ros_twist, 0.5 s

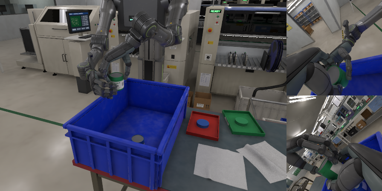R 819 160 1078, -13 99 -6, 99 13 -5, 54, tips 17 25 148, 24 97 149, 4 97 149, -15 92 145, -33 104 131. L 821 165 1110, -4 -3 -100, -37 93 -2, 55, tips 18 -24 147, 25 -96 149, 5 -96 149, -15 -91 145, -33 -93 130. Camera 1494 543 1402, -83 -32 -45, -36 93 0

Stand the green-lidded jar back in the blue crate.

right_twist: {linear: {x: 0.000, y: 0.000, z: 0.000}, angular: {x: 0.00, y: 0.00, z: 0.00}}
right_gripper: {position: 0.056}
right_thumb: {thumb_x: -0.010, thumb_y: -0.074, thumb_z: 0.022}
right_index: {index_x: 0.000, index_y: 0.048, index_z: 0.008}
right_middle: {middle_x: -0.001, middle_y: 0.033, middle_z: 0.007}
right_ring: {ring_x: 0.000, ring_y: 0.002, ring_z: 0.000}
right_little: {little_x: 0.000, little_y: 0.000, little_z: 0.000}
left_twist: {linear: {x: 0.000, y: 0.000, z: 0.000}, angular: {x: 0.00, y: 0.00, z: 0.00}}
left_gripper: {position: 0.040}
left_thumb: {thumb_x: 0.000, thumb_y: -0.002, thumb_z: -0.001}
left_index: {index_x: 0.000, index_y: 0.006, index_z: -0.002}
left_middle: {middle_x: 0.000, middle_y: 0.006, middle_z: -0.002}
left_ring: {ring_x: 0.000, ring_y: 0.004, ring_z: 0.000}
left_little: {little_x: 0.000, little_y: 0.005, little_z: 0.000}
